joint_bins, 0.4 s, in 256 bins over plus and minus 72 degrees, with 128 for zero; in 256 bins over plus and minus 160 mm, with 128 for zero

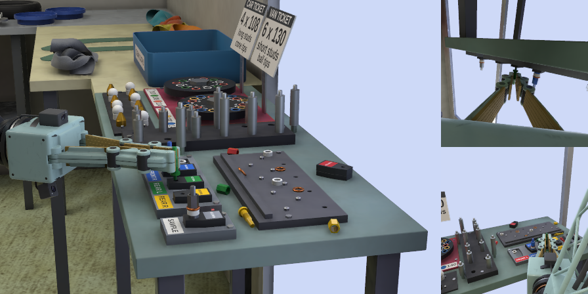R joints 6 64 96 -67 98 162, 659 -373 858, -50 -86 0, 86 -50 0, 7. Torso joints 18. Camera -410 -229 1208, 93 -20 -29, -21 -98 0

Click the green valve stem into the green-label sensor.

128 129 128 128 128 129 0 128
